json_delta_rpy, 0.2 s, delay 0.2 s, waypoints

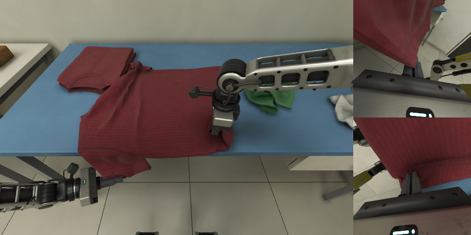R 420 -125 845, 0 0 -100, 99 -17 0, 3. L 320 208 686, 35 -88 -31, -90 -41 13, 3. Base. Head 0 50. Camera 117 0 1270, 64 0 -77, 0 -100 0

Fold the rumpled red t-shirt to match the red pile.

{"right": {"position": {"x": -1.4, "y": -8.4, "z": 8.2}, "rotation": {"roll": 0.0, "pitch": 0.0, "yaw": -4.6}, "grip": 0.01}, "left": {"position": {"x": -7.3, "y": 0.3, "z": 5.0}, "rotation": {"roll": -1.0, "pitch": 3.7, "yaw": 1.2}, "grip": 0.00}, "base": {"forward": 0.5, "left": 0.0, "turn_left": 0.0}, "head": {"pan": 0.0, "tilt": 0.1}}
